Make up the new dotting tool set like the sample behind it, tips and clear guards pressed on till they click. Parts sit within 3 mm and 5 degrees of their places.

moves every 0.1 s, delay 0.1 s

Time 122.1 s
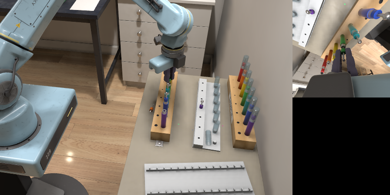C542 R516639428500600500422500437011e447553452

R500510500
R500510500
R500508500
hold
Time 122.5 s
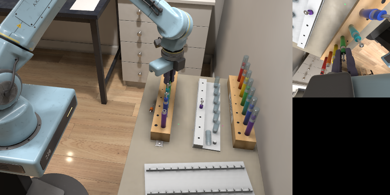C542 R516641428500600500422500437011e448554453

R499503500
R499500500
hold
hold
R501500501500500500510
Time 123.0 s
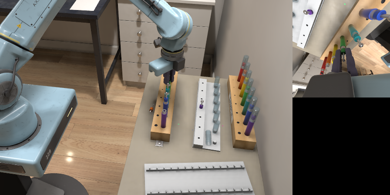C542 R516641428500600500422500437011e448554452

R502500502500500500509
hold
hold
hold
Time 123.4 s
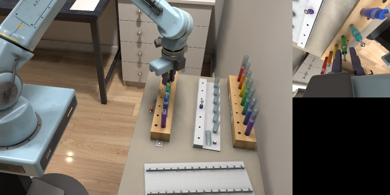C542 R516641429500600500422500437020e448554453

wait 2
R500491500
R500481500
R500472500
R502469500
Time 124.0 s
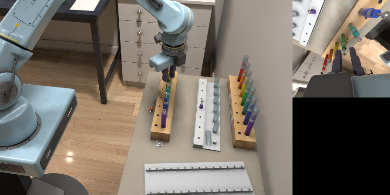C542 R516636429500600500422500437020e447552452

R513475498e503497494
R526486496
R533509494
R533528493
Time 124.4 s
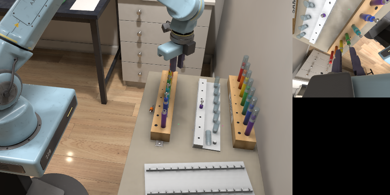C542 R526629427500600500422500437020e452552448

R532539494
R531540494
R529540494
R527537495e527535496
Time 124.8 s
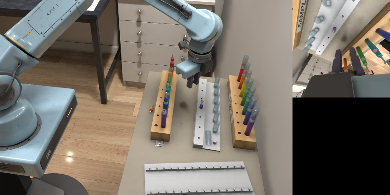C542 R538643424500600500422500437020e463563446

R521529496
R514520497
R507509499
hold
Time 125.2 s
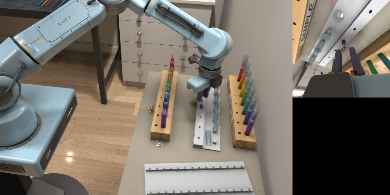C542 R546654423500600500422500437020e472575444

hold
hold
R499507499
R499514499
R499517499
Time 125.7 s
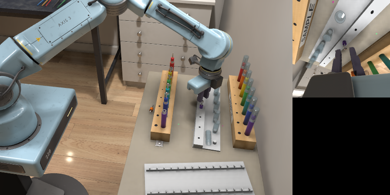C542 R546655423500600500422500437020e473576444

R499516499
R500513499
R500511500
R499506500
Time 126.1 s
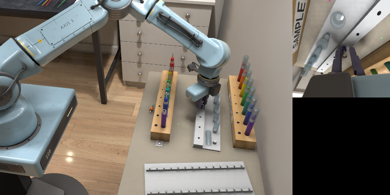C542 R546662423500600500422500437020e474580444

R498502499
hold
hold
R500499500500500500480
